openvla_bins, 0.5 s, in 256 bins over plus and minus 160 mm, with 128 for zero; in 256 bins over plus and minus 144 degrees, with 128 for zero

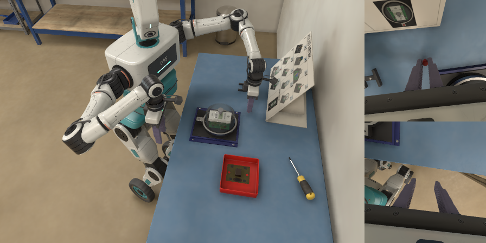R -86 54 1135, 5 66 75, -20 74 -64, 50. L 336 -68 1411, 5 67 75, -21 74 -64, 15. Base. Camera 1057, -5 -66 -75

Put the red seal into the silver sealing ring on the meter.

128 128 128 128 128 128 99 123 116 113 128 128 128 0 128 128 128
